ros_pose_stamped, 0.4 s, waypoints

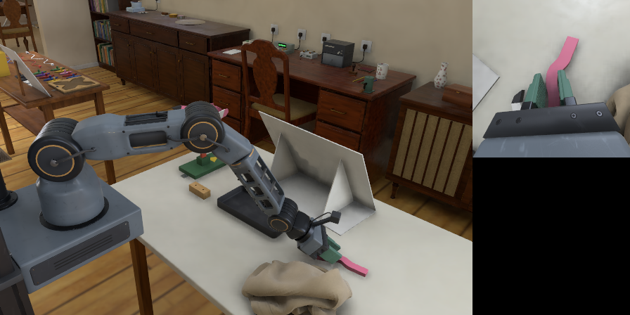R 567 -429 803, 48 -62 -62, -79 -62 1, 25. Base. Camera -228 -827 1556, 63 62 -47, 70 -71 1
pose: {position: {x: 0.5672, y: -0.4287, z: 0.8034}, orientation: {x: 0.810, y: -0.392, z: 0.391, w: 0.193}}
gripper: {position: 0.0246}
base: {forward: 0.0000, left: 0.0000, turn_left: 0.000}

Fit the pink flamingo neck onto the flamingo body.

pose: {position: {x: 0.5673, y: -0.4289, z: 0.8074}, orientation: {x: 0.810, y: -0.392, z: 0.391, w: 0.193}}
gripper: {position: 0.0000}
